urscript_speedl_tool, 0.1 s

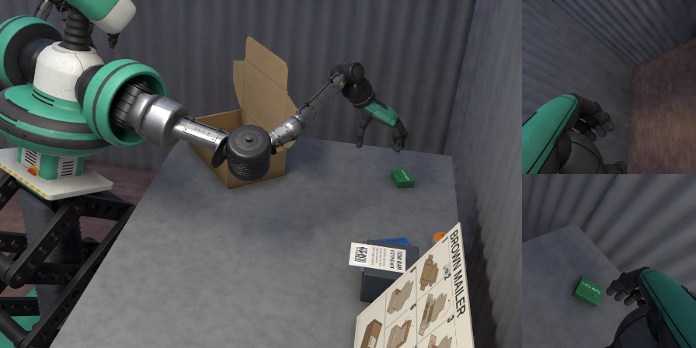R 331 822 1495, -1 100 1, 100 1 7, 75, tips 15 2 125, 21 92 126, 4 92 125, -13 92 121, -28 93 107. L -465 794 2013, 6 97 21, -94 13 -31, 40, tips 15 -19 125, 21 -75 125, 4 -74 125, -12 -75 121, -28 -77 109. Base. Camera 1727, 2 53 85, 100 -4 0

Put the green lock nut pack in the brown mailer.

speedl(in_tool([0.023, 0.165, 0.094, 0.00, 0.00, -0.17]), a=5) # right
rq_move(55) # right
set_thumb([0.000, 0.000, 0.000]) # right
set_index([0.000, 0.000, 0.000]) # right
set_middle([0.000, -0.021, 0.000]) # right
set_ring([0.000, -0.021, 0.000]) # right
set_little([0.001, -0.021, 0.010]) # right
speedl(in_tool([0.000, 0.000, 0.000, 0.00, 0.00, 0.00]), a=5) # left
rq_move(148) # left
set_thumb([0.000, 0.000, 0.000]) # left
set_index([0.000, 0.000, 0.000]) # left
set_middle([0.000, 0.000, 0.000]) # left
set_ring([0.000, 0.000, 0.000]) # left
set_little([0.000, 0.000, 0.000]) # left
set_base([0.000, 0.000, 0.00])
